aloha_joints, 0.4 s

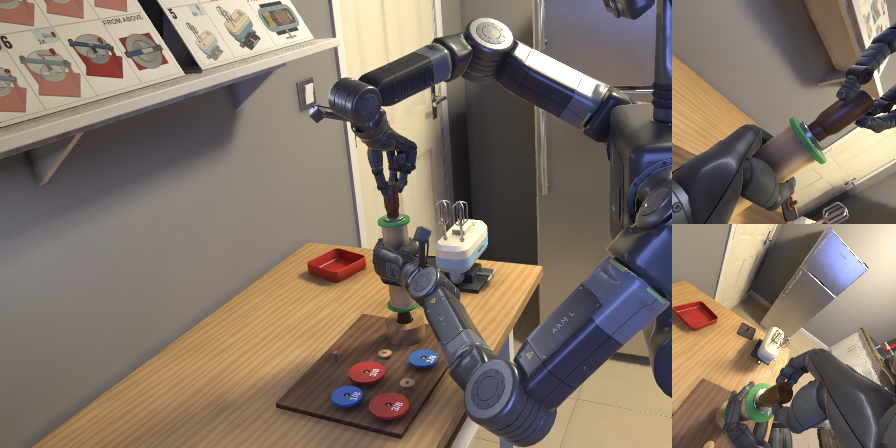R joints 125 8 -121 71 118 -116 159, 470 -130 345, -1 0 -100, -35 -94 0, 23, tips 13 28 124, 24 66 125, 6 65 125, -10 43 56, -22 42 51. L joints 44 17 -67 96 -7 -13 142, 469 -167 217, -5 -100 0, -100 5 0, 5, tips 15 -31 122, 21 -57 123, 4 -45 119, -12 -52 119, -28 -81 110. Torso joints 341. Base. Camera 196 1092 751, 29 -89 -35, -96 -26 -12
[0.767, 0.300, -1.172, 1.668, -0.123, -0.222, 2.486, 0.06, 0.015, -0.031, 0.122, 0.021, -0.057, 0.123, 0.004, -0.045, 0.119, -0.012, -0.052, 0.119, -0.028, -0.081, 0.110, 2.175, 0.134, -2.103, 1.240, 2.061, -2.024, 2.775, 0.24, 0.013, 0.028, 0.124, 0.024, 0.066, 0.125, 0.006, 0.065, 0.125, -0.010, 0.043, 0.056, -0.022, 0.042, 0.051, 0.341, 0.000, 0.000, 0.000]

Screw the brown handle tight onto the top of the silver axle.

[0.761, 0.301, -1.169, 1.670, -0.128, -0.224, 2.484, 0.00, 0.015, -0.055, 0.114, 0.020, -0.047, 0.120, 0.005, -0.043, 0.118, -0.012, -0.048, 0.118, -0.028, -0.081, 0.110, 2.223, 0.166, -2.096, 1.356, 1.972, -1.949, 2.609, 0.25, 0.012, 0.027, 0.124, 0.024, 0.068, 0.125, 0.006, 0.067, 0.125, -0.010, 0.043, 0.056, -0.022, 0.042, 0.051, 0.341, 0.000, 0.000, 0.000]
